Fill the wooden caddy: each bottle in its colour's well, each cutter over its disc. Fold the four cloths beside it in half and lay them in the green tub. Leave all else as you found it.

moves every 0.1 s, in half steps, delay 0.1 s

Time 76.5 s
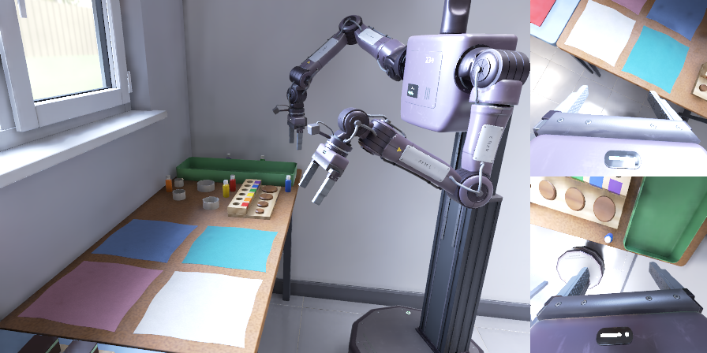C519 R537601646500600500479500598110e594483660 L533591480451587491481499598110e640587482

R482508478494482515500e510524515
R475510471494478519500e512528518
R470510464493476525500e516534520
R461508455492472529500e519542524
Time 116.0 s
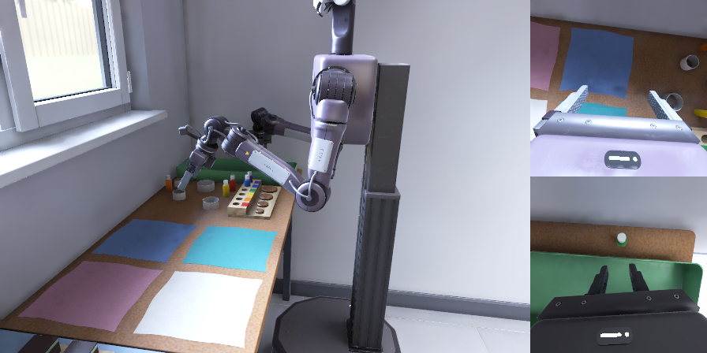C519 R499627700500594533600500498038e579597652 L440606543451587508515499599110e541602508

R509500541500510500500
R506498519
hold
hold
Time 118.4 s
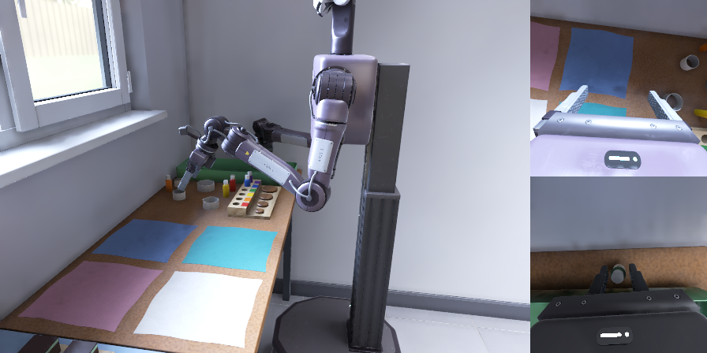C519 R502642717504594533599500488038e573599648 L440606543451587508515499599110e541602508

R502498498
hold
R502498498500500500497
hold
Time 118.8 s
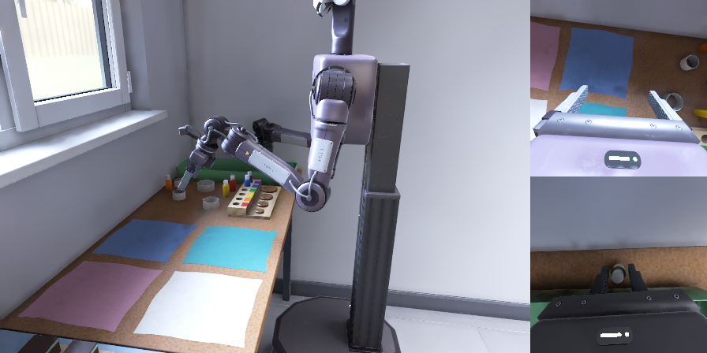C519 R502642717504594533599500488032e573599648 L440606543451587508515499599110e541602508

R500498498502500500497
hold
R502496498500500500497
hold
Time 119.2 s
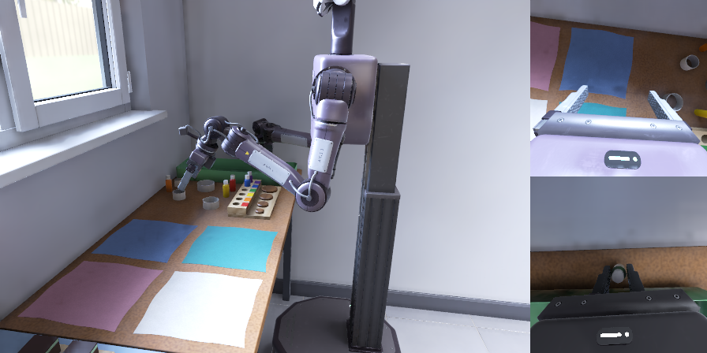C519 R502642717504594534599500488026e573599648 L440606543451587508515499599110e541602508

R502498498500500500497
hold
R502498498500500500497
R502498498500502500497
R500498498500502500497
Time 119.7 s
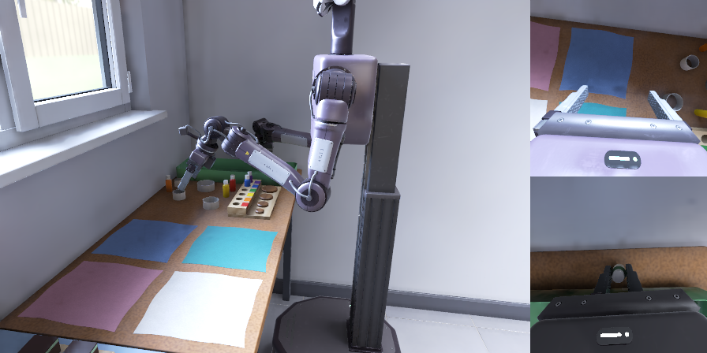C519 R502642717504594534599500488025e573599648 L440606543451587508515499599110e541602508

R500498498500500500497
hold
R502496498
R502478498500500500497
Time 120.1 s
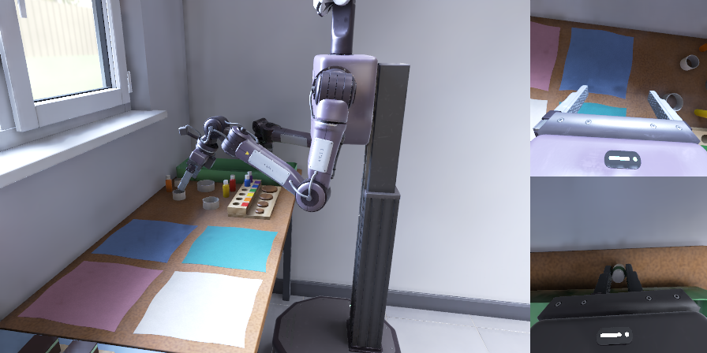C519 R502642717504594533599500487025e573599649 L440606543451587508515499599110e541602508

R500454496
R500432496
R501422492500498500500
R500434480500492500500
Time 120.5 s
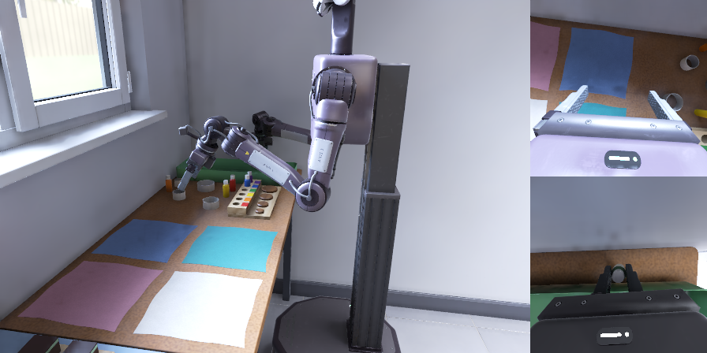C519 R502631717504594533599500488025e574597652 L440606543451587508515499599110e541602508

R498454466500484500500
R496474451500476500500
R495490439500470500500
R495498427500468500500
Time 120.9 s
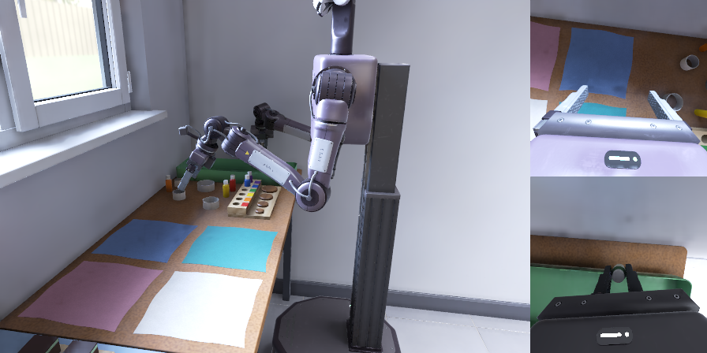C519 R501622708499594534600500502025e577597652 L440606543451587508515499599110e541602508

R496498419500468500500
R496500415500468500500
R496500415500466500500
R496500415500468500500
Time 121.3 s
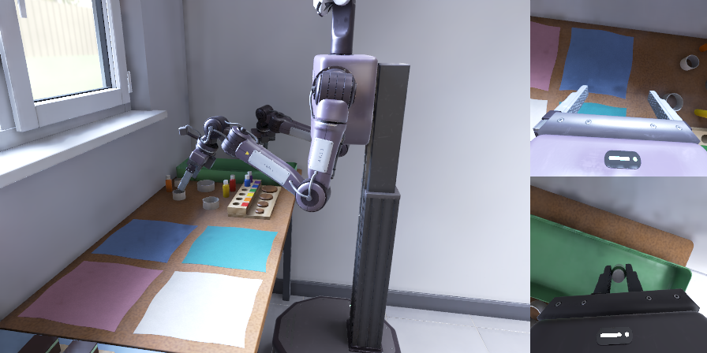C519 R500622693492594533597500524025e585598646 L440606543451587508515499599110e541602508

R496498415500468502500
R498498413498468502500
R498498413498468500500
R496498415500466500500
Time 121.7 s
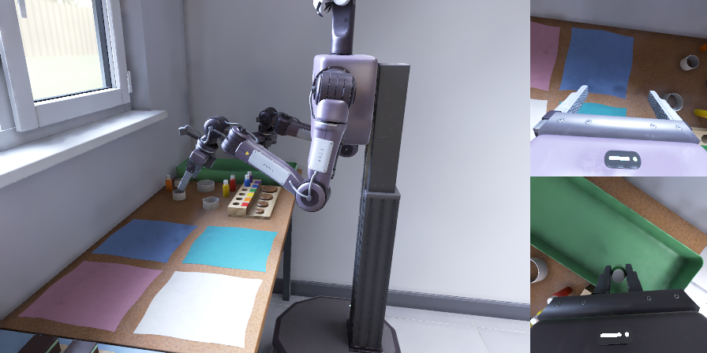C519 R499622672483594529587501550025e593597641 L440606543451587508515499599110e541602508

R496500415500468500500
R496500415500470500500
R496500415500474500500
R494502415500480500500
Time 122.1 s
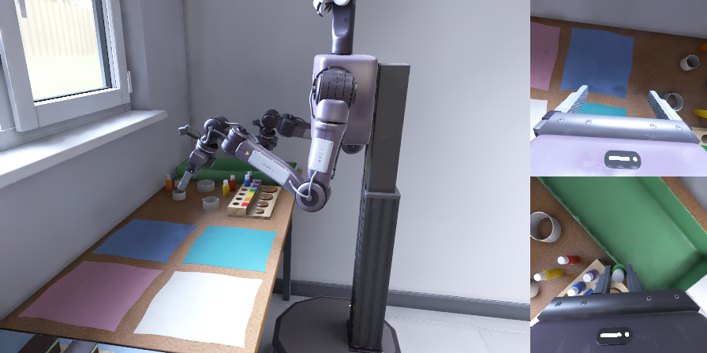C519 R498622653476594525572500569025e598594644 L440606543451587508515499599110e541602508

R492502414498486500500
R492502414498488500500
R490504416500488500500
R483506421500488500500
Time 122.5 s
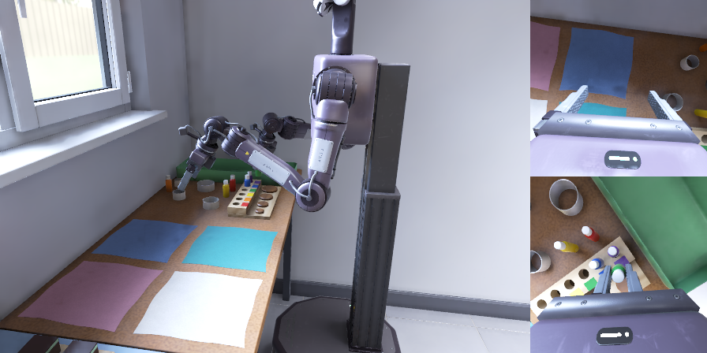C519 R496623634474594522564500577025e593592654 L440606543451587508515499599110e541602508

R470510428498490502500
R457516435498492502500
R450518444500494500500
R456520467
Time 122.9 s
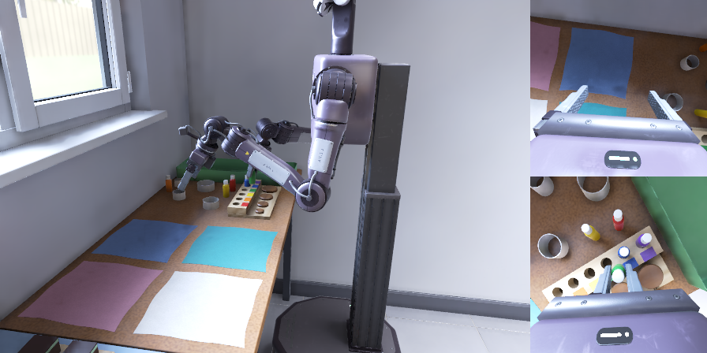C519 R489627619472594520558500581025e580594657 L440606543451587508515499599110e541602508

R467518488
R484510498
hold
hold
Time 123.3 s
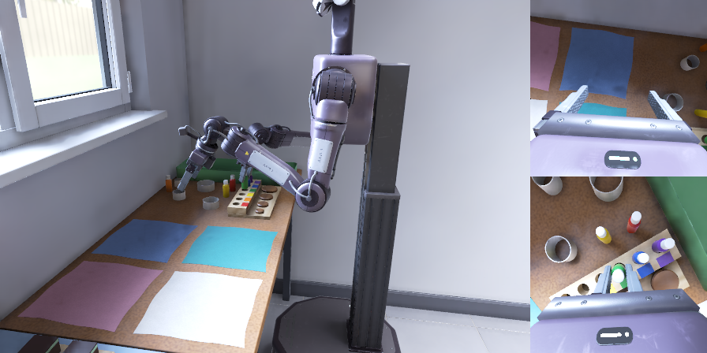C519 R483630616472594520558500582025e572597653 L440606543451587508515499599110e541602508

hold
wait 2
R502500500
R502500502
hold
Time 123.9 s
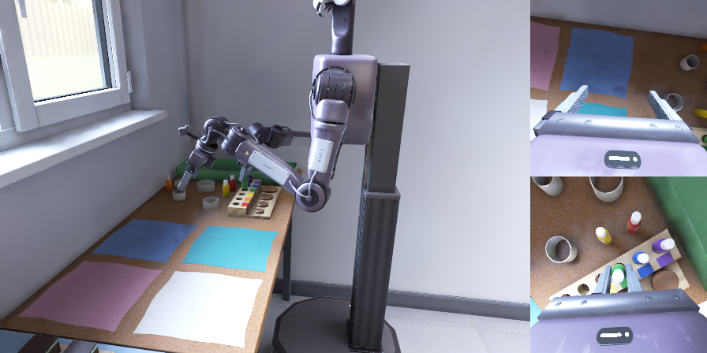C519 R483630616472594520558500582025e573597653 L440606543451587508515499599110e541602508

hold
hold
R502502498
R504506498
R504508500
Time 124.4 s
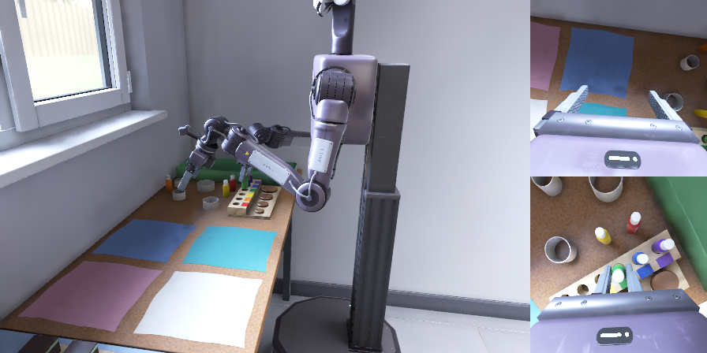C519 R483630616472594520558500582025e573597653 L440606543451587508515499599110e541602508

R502510500
R502510500
R502510500
R502510498
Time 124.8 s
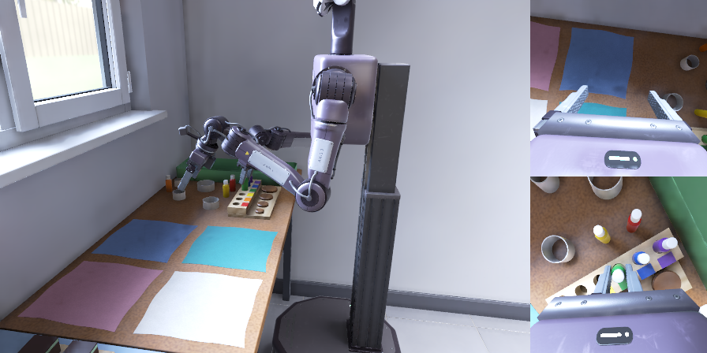C519 R483633616472594520558500582025e573597654 L440606543451587508515499599110e541602508

R502510498
R502508500
R502510500
R502510498
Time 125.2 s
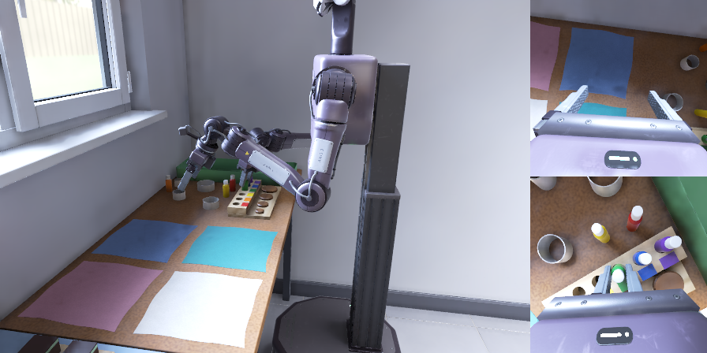C519 R483635616472594520558500582025e574596654 L440606543451587508515499599110e541602508

R502510498
R502510500
R502510500
R502508498
